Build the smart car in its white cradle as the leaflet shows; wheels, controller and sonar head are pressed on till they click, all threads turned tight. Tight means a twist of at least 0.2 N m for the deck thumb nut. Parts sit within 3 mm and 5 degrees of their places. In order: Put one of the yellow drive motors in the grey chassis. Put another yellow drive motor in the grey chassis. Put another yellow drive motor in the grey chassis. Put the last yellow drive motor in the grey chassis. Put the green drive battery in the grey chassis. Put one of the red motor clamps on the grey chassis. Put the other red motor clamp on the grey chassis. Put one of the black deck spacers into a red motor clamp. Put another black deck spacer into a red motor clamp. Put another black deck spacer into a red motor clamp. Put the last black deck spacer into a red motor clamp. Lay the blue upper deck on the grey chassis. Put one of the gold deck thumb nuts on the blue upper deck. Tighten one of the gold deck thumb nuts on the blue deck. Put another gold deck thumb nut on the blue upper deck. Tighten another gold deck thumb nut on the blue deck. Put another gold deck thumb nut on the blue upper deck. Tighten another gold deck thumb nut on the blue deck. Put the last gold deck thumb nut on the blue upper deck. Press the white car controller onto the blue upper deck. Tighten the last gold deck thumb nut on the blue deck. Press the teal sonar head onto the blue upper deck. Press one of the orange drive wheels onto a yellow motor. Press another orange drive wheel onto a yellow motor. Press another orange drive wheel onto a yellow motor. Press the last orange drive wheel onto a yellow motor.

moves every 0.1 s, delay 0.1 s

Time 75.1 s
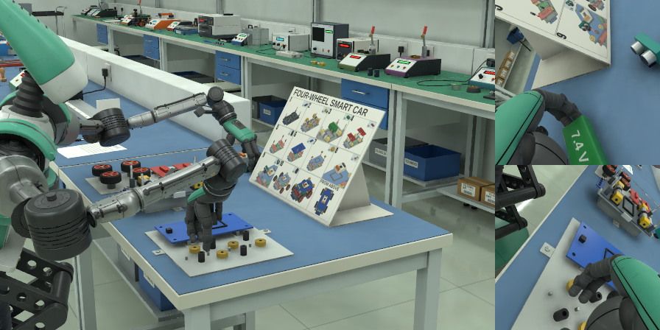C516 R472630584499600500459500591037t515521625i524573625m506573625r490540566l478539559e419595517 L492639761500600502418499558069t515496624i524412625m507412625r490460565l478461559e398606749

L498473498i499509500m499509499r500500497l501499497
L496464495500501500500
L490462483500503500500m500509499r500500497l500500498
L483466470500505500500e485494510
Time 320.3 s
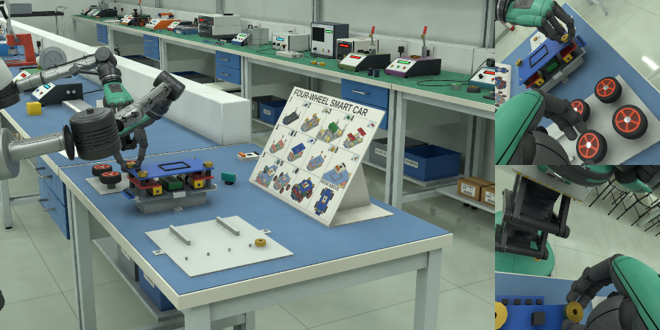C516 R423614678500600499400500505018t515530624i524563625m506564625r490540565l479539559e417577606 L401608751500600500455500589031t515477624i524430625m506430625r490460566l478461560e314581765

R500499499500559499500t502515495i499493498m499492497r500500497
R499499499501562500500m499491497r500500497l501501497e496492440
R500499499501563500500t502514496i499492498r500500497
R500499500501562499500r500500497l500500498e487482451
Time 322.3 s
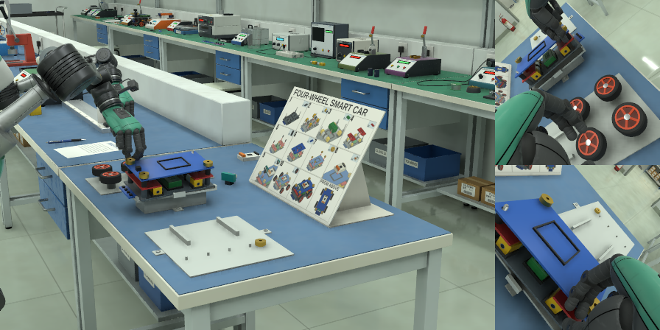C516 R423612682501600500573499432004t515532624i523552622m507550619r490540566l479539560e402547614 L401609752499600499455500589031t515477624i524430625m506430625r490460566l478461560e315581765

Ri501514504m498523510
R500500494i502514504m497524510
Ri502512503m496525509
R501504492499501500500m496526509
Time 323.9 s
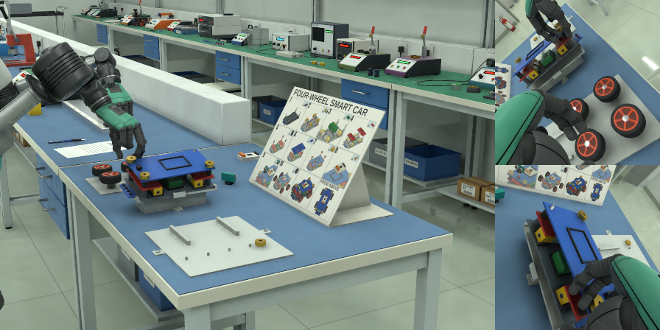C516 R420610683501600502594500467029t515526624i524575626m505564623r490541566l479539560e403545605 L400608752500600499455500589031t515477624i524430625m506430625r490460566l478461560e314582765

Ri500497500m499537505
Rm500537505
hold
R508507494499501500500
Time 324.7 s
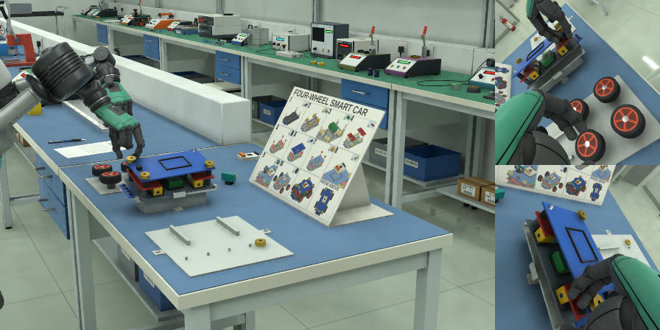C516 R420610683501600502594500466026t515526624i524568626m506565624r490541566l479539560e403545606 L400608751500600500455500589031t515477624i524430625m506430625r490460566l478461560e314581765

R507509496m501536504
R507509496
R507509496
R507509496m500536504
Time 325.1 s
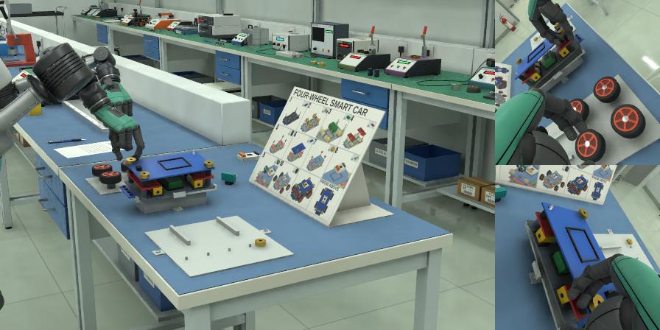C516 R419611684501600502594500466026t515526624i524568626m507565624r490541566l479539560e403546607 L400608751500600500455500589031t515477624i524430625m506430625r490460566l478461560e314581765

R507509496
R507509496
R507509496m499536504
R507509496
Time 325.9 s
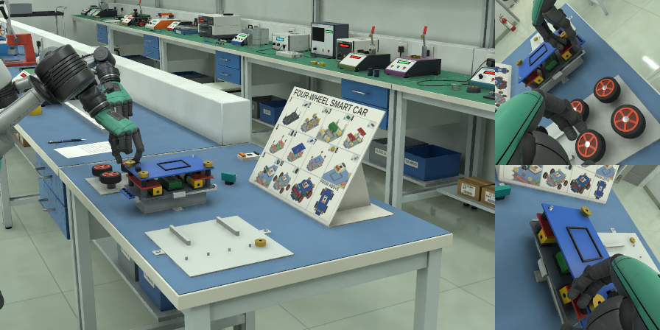C516 R419613686501600502594499466026t515526624i524568626m506566624r490541566l479539560e404547609 L400608751500600500455500589031t515477624i524430625m506430625r490460566l478461560e314581765

R507509495
hold
R507509495
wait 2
R507509496
R506508497
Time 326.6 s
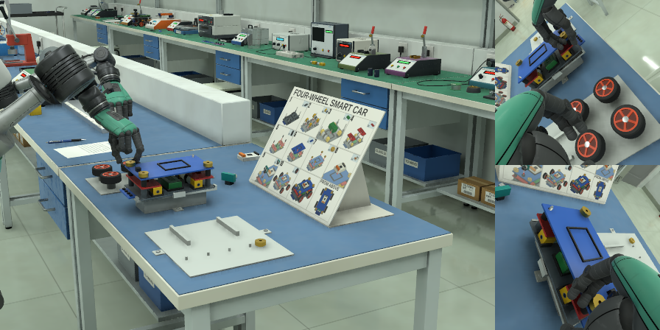C516 R419614686502600502594499466027t515526624i524568626m506566624r490541566l479539560e404547610 L400608751500600500455500589031t515477624i524430625m506430625r490460566l478461560e314581765

R505507498
R504505500
R504500500m500532503
R504494500
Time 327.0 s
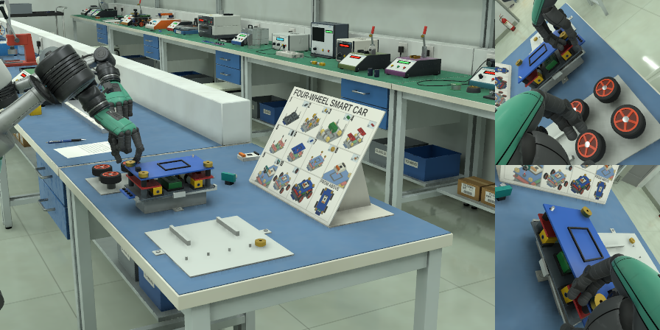C516 R418613687502600501594499466029t515526624i524568626m506571626r490541566l479539560e403547611 L400608751500600500455500589031t515477624i524430625m506430625r490460566l478461560e314581765

R505486498m500525502
R504479497t500499500m500521501
R503479497m500514500e495491496
R502483498m499506500
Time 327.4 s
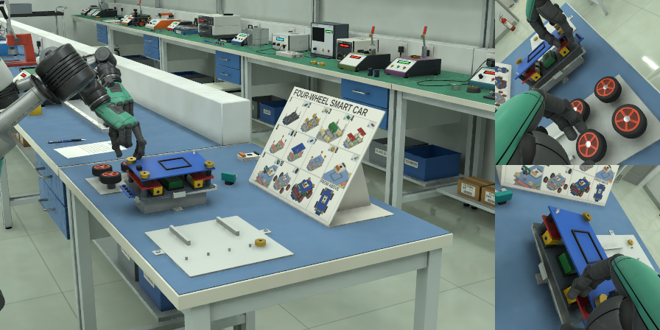C516 R419609687501600502594500466037t515526624i524568626m507586629r490541566l479539560e403546611 L400608751500600500455500589031t515477624i524430625m506430625r490460566l478461560e314581765

R500490500m500484499
Rm500476497
Rm500480497
Rm500489498
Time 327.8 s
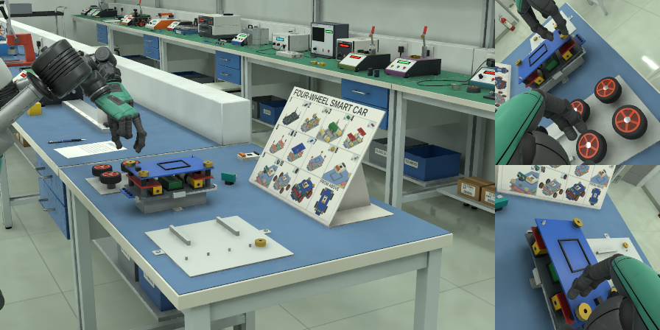C516 R419604687501600501594500466036t515525624i524568626m507584629r490540566l479539560e401544610 L400608751500600500455500589031t515477624i524430625m506430625r490460566l478461560e314581765

Rm500496499
R500499499500497500500t500504500i500494500m500494499
R499499498500493500500m500494500
R499499496500486500500t500505500i500493500m500495500
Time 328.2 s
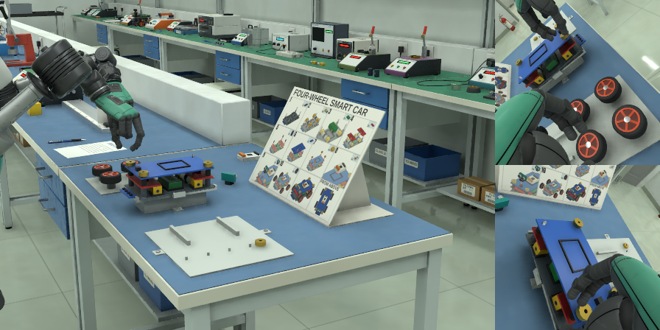C516 R419604687501600501594500467026t515526624i524567626m507567625r490541566l479539560e401544610 L400608751500600500455500589031t515477624i524430625m506430625r490460566l478461560e314581765

R499500494500477500500t500504500i500493500m500495500
R499499493500470500500t500504500i500493500m500494500e507503467
R498499492500467500500t500504500i500493500m500494500
R497498492500465500500t500504500i500493500m500494500
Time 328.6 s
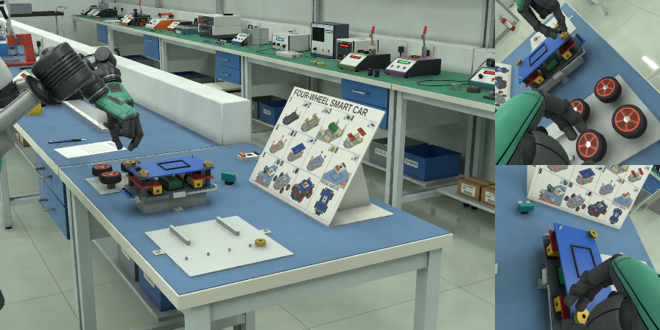C516 R419604685500600501600500495012t515532624i524558626m507560626r490541566l479539560e404545601 L400608751500600500455500589031t515477624i524430625m506430625r490460566l478461560e314581765

R497499492500464500500t500505500m500494500
R498499492500464500500t500505500m500494500e507516461
R498499492500465500500t500505500e506518464
R498498492500465500500t500505500e504518467
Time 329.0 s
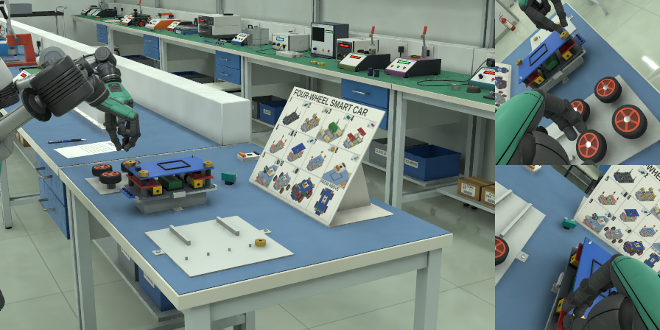C516 R418603682499600501590500543000t515537624i524551626m507552626r490541566l479539560e407550585 L400608751500600500455500589031t515477624i524430625m506430625r490460566l478461560e314581765

R498499492500465500500t500502499i500499499m500499499
R499499492500464500500t501511496i498494497m499495497r500500499l500501499
R498499492500464500500t503526488i496487494m498488493r500500497l500500498
R499498492500465499500t502521491i497490496m499490495l501500497
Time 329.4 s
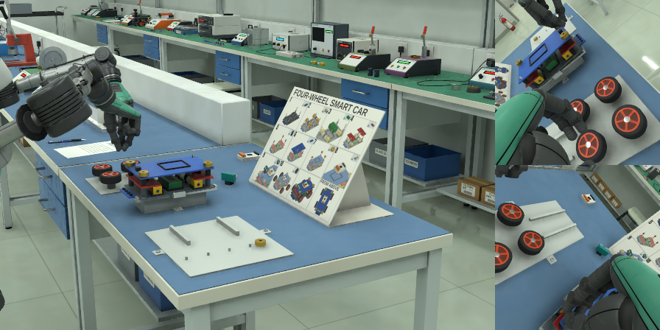C516 R417603679499600500559501580000t515541624i524550625m507550625r490541566l479539559e408558573 L400608751500600500455500589031t515477624i524430625m506430625r490460566l478461560e314581765

R499499492500465499500t501511496i498494498m499495497r500500497l501501497
R499499492500464500500t500501499i500499499m498500500r500500497l501501497e504516495
R498499492500464500500t500500499i500499499m498501500r500500497e504513498
R498498492500464500500r500500497l500500498
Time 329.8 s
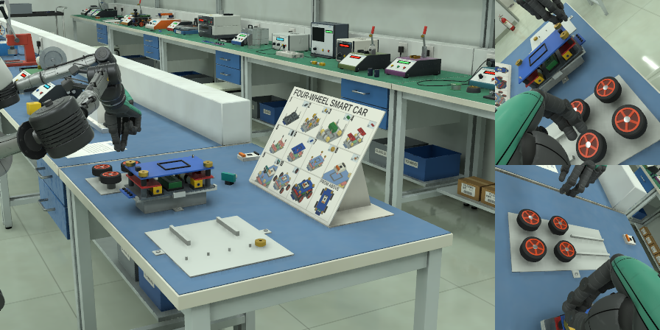C516 R416602676499600499514501599000t516542624i524550625m507549625r490541562l479540556e410566568 L400608751500600500455500589031t515477624i524430625m506430625r490460566l478461560e314581765

R498499492500465499500r500501498l499501499
R498503493500468499500r500501500
R499506495500473499500m500499500l500500501
R499509496499481500500
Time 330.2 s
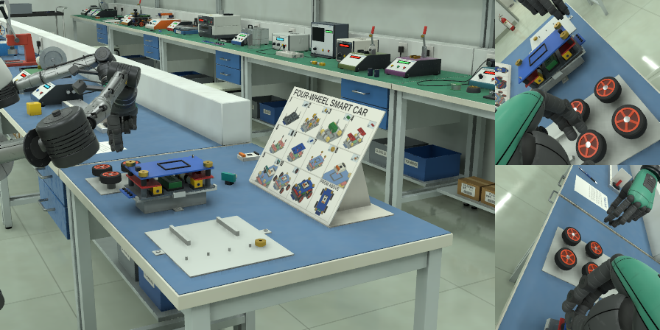C516 R416602673500600500467500594000t516541623i524550625m506550625r490541559l478541554e412571570 L400608751500600500455500589031t515477624i524430625m506430625r490460566l478461560e314581765

R499509498499490500500
R500507499500496500500t500502500
hold
Rt501503500
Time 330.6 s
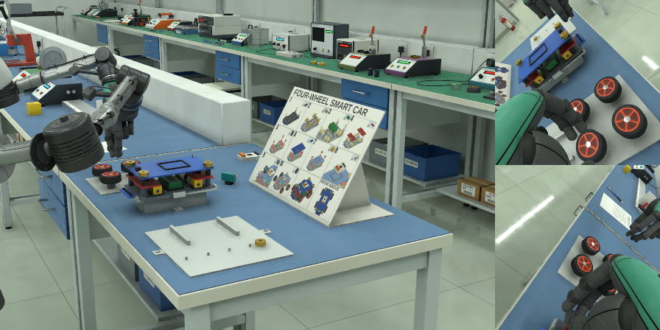C516 R415606672500600499450501587000t516541623i524550625m506549625r490541560l478540555e414574573 L400608751500600500455500589031t515477624i524430625m506430625r490460566l478461560e314581765

Ri499498500m500499499
Rr500500501
R499501500
R499505500
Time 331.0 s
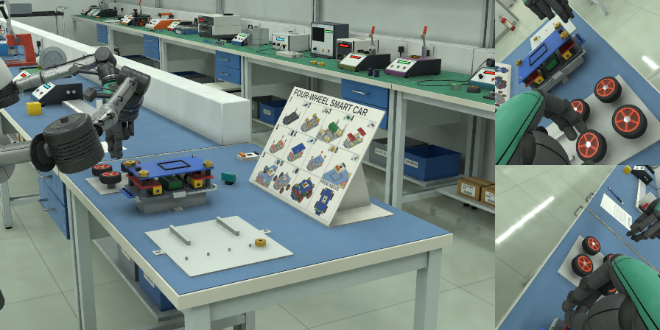C516 R415606672500600499450500587000t516542624i524551626m506549625r490541560l478540555e414574572 L400608751500600500455500589031t515477624i524430625m506430625r490460566l478461560e314581765

R499510501e500501499
R500514502e500501499
R500517502
R500516502
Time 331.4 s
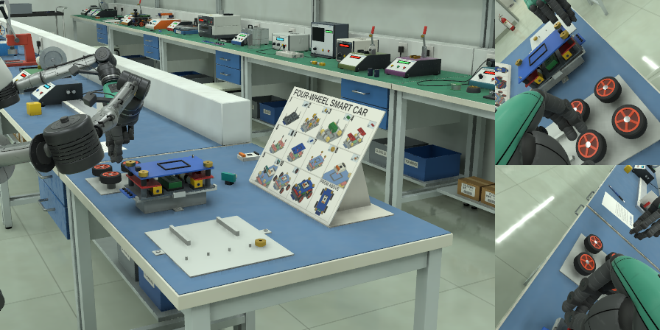C516 R415609672500600499450500587000t516541624i524550626m506549625r490541561l478540555e414575572 L400608751499600500455500589031t515477624i524430625m506430625r490460566l478461560e314581765

R501513502
R502508502
R503505502
R502502502
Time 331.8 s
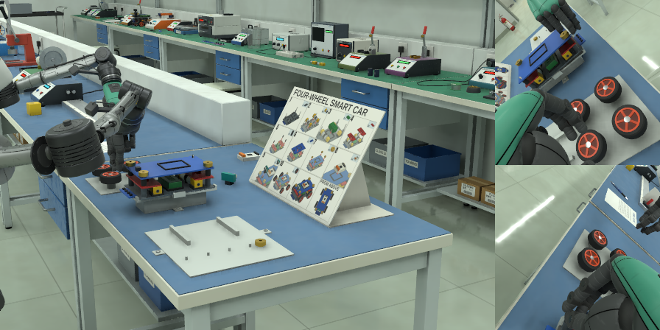C516 R416615673500600499450500587000t516541624i524550626m506549625r490541561l478540555e414577573 L400608751500600500455500589031t515477624i524430625m506430625r490460566l478461560e314581765

R502500502
R501499502
R501499502
R502499503
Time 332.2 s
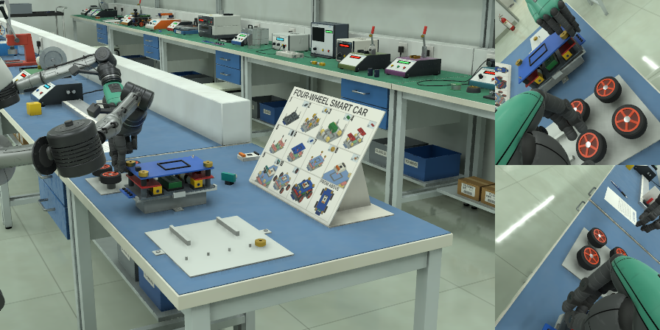C516 R417615674500600499450500587000t516541624i524550626m506549625r490541561l478540555e415577573 L400608751500600500455500589031t515477624i524430625m506430625r490460566l478461560e314581765

hold
R502500502
R502500502
hold
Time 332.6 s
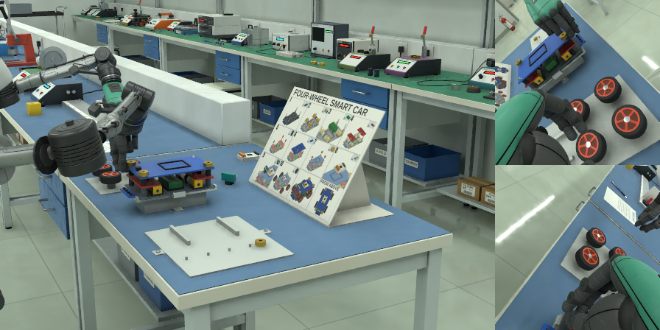C516 R417615675500600499450500587000t516541624i524550626m506550625r490541561l478540555e415577574 L400608751500600500455500589031t515477624i524430625m506430625r490460566l478461560e314581765

hold
hold
hold
R499499499t500500499i500500499m500499499
R498499499t500493500i501509501m500508500r500500502l500500502
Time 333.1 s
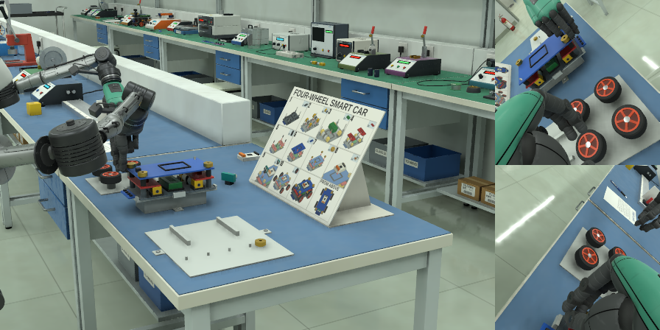C516 R417615675500600499450500587000t516542624i524550626m506551625r490541561l478540555e415577575 L400608751500600500455500589031t515477624i524430625m506430625r490460566l478461560e314581765

R497498498t500485500i501516500m500516500r500499504l501498503
R497496498t500483501i501518501m500518501r500499505l501499503
R497491498i499512499m500512500r500499503l500499502
R498486499t499495500l500500502
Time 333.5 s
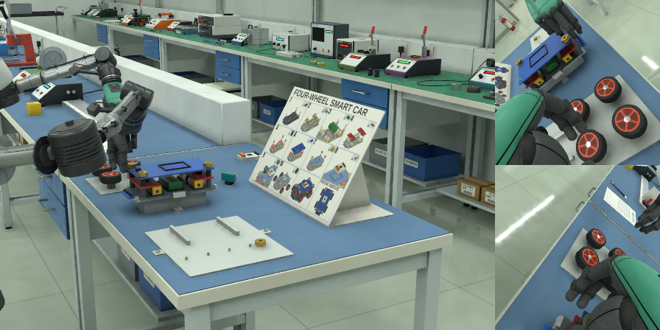C516 R416614675500600499450500587026t516526624i525567626m506567625r490540565l479539558e415577574 L400608751500600500455500589031t515477624i524430625m506430625r490460566l478461560e314581765

R499485499
R500486500500498500500
R501485501500491500500e501492510
R503484502500484500500
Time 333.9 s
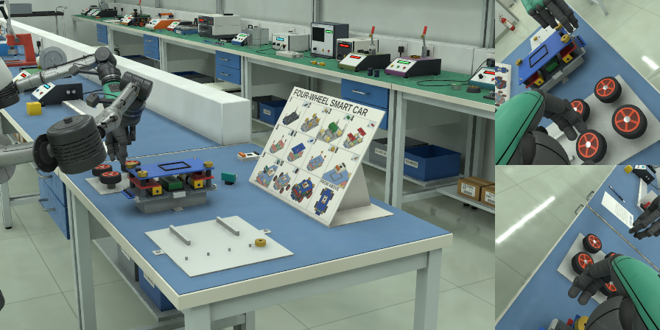C516 R416609674500600499449500586032t515524624i524571625m506570625r490540566l479539560e415575574 L400608751500600500455500589031t515477624i524430625m506430625r490460566l478461560e314581765

R505487504499476500500
R507492505499470500500
R508496506500466500500
R508497506500465500500e502500540
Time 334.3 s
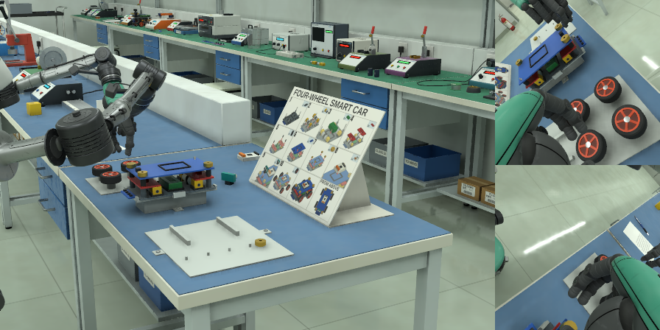C516 R418604676500600499422500563032t515524624i524571625m506570625r490540566l479539560e417574584 L400608751500600500455500589031t515477624i524430625m506430625r490460566l478461560e314581765

R507497506500465500500e500498544
R507497505500466500500e497497542
R506502504500470500500
R505506504500477499500
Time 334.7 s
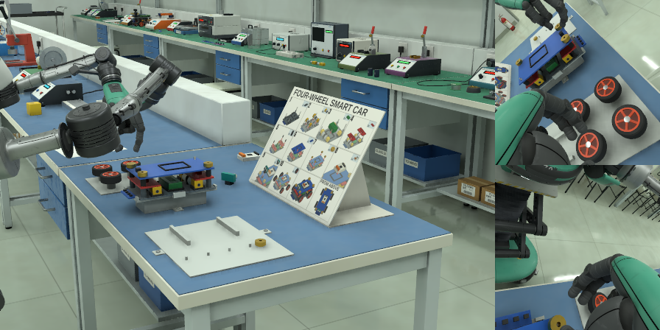C516 R421603678499600500402499520032t515524624i524571625m506570625r490540566l479539560e417574601 L400608751500600500455500589031t515477624i524430625m506430625r490460566l478461560e314581765

R503509502499486499500
R501508501499493499500
R500505500500498500500
hold
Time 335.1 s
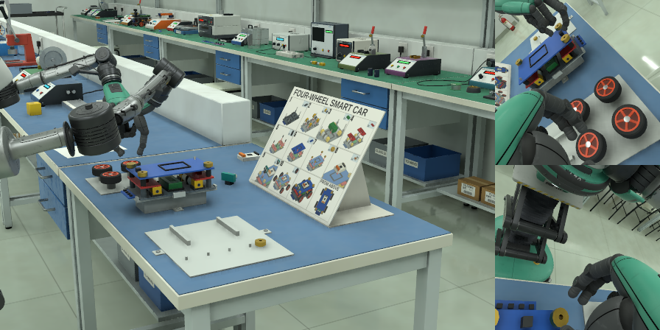C516 R423606679500600499400500501032t515524624i524571625m506570625r490540566l479539560e416575609 L400608751500600500455500589031t515477624i524430625m506430625r490460566l478461560e314581765

hold
R500503499t500501500i500499500m500499500
R500507499t500504500m500498500
R500510499t500501500m500499500
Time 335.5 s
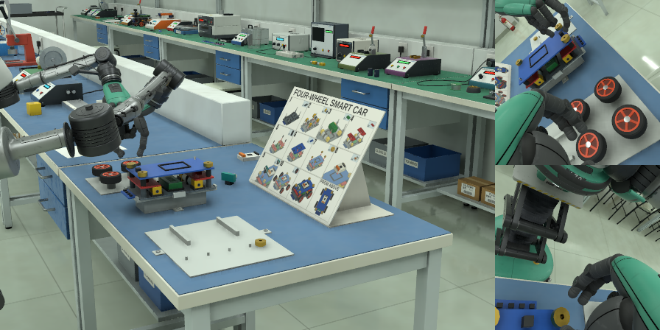C516 R423607679499600499400499502031t515524624i524570625m506570625r490540566l479539560e417576608 L400608751500600500455500589031t515477624i524430625m506430625r490460566l478461560e314581765

R500511500t500505499i500498500m500498499
R500511500t500498500i500499500m500501500
R500509500m500501500
R500507499m500501501
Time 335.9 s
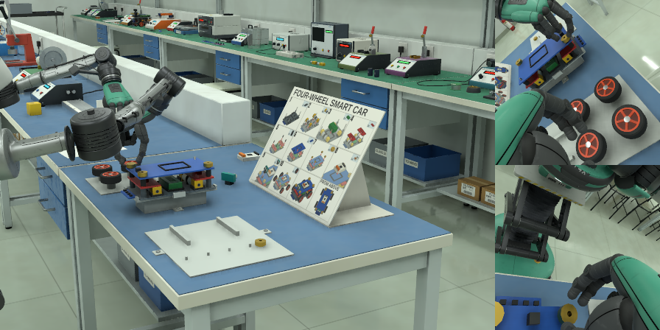C516 R423611679499600499400499502026t515527624i524569625m506569625r490540566l479539560e417578608 L400608751500600500455500589031t515477624i524430625m506430625r490460566l478461560e314581765

R500505499i500501500
hold
hold
hold
R500501500500501502500t500504501i500496501m500495500
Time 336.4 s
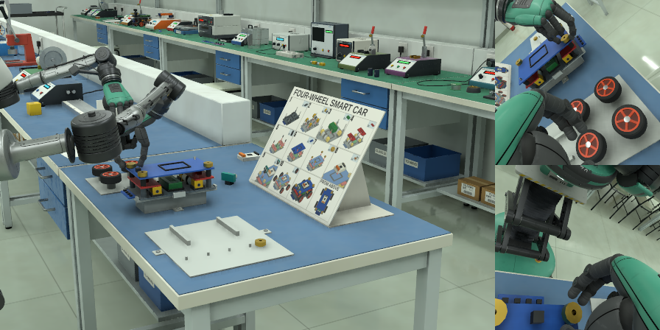C516 R423614679499600499400499502030t515524624i524569625m506570625r490540566l479539560e417579607 L400608751500600500455500589031t515477624i524430625m506430625r490460566l478461560e314581765

R501502499500501504500
R501501499500500504500t500505500i500495500m500494500
Rt500503499m500499499
Rt501508498i500496499m500497499r500500499l500500499
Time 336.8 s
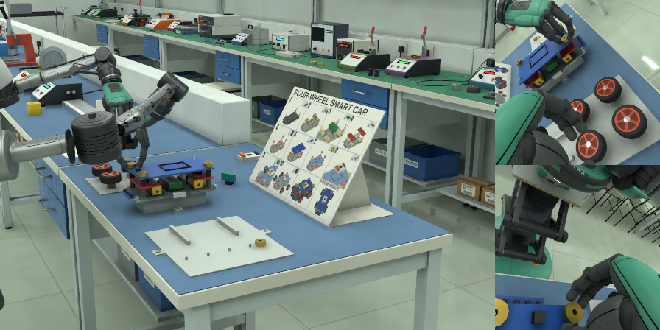C516 R423614679495600500400495503022t514527625i524565626m506565626r490540566l479539560e417580608 L400608751500600500455500589031t515477624i524430625m506430625r490460566l478461560e314581765

R500502500500504500500t501512497i499494498m500494498r500500497l500500498e501498496
R500501500500524500500t502517495i499492497m500492497l501500497e504498475
R499501499500545500500r500500497
R499501498500558501500i499492498m499493497r500500497l501501497e502500436
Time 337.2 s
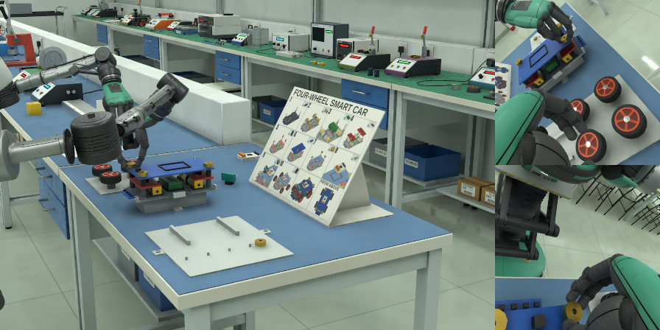C516 R423614679496600500403496522017t514531624i524563625m506563625r491540563l479539557e418580604 L400608751500600500455500589031t515477624i524430625m506430625r490460566l478461560e314581765

R498501499501558501500
R498500500501539501500t504514496i498492498r500500497l500500498
Rm500492497l500500498
Rt505515496r499500497l500500498
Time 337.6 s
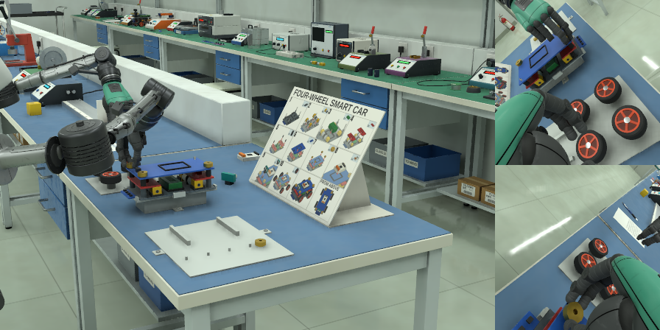C516 R423614678497600503435496576016t513532624i524562625m506563625r491540560l479539554e417579583 L400608751500600500455500589031t515477624i524430625m506430625r490460566l478461560e314581765

hold
Rm500493497r500501498l500501499
R499501500500506500500t506523491i498489496m500490495l500501499
R499501500500515500500t506526490i498487496m500488495r500502499l500501499
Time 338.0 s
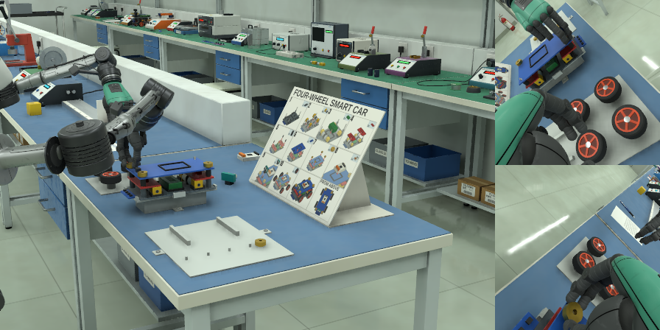C516 R423614678497600503436496577016t513531624i524562625m506563625r490540557l479540552e417579582 L400608751500600500455500589031t515477624i524430625m506430625r490460566l478461560e314581765

R499501500500522500500t506526490m499487495l500501499e495494480
R499500499501525500500i498486495l500501499
R499500500501520500500t507526490i497486495r499501499
R500501500500511500500m500487494
